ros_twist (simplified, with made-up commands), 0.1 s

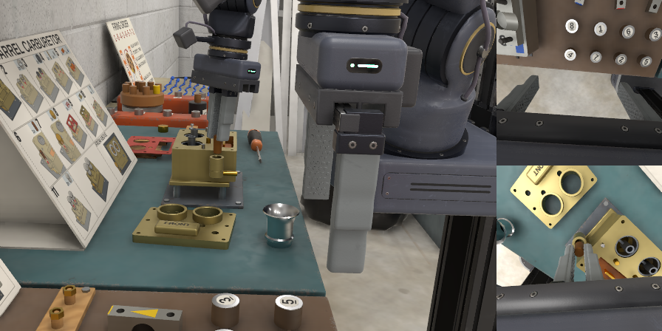R 348 58 911, 9 8 -99, 70 -71 0, 12. L 260 587 988, 0 0 -100, 0 -100 0, 110. Base. Camera 331 936 1128, -4 -95 -30, -100 3 5

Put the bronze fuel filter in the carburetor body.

right_twist: {linear: {x: 0.003, y: 0.000, z: -0.008}, angular: {x: 0.00, y: 0.00, z: 0.00}}
right_gripper: {position: 0.000}
left_twist: {linear: {x: 0.000, y: 0.000, z: 0.000}, angular: {x: 0.00, y: 0.00, z: 0.00}}
left_gripper: {position: 0.110}
cmd_vel: {linear: {x: 0.000, y: 0.000}, angular: {z: 0.00}}
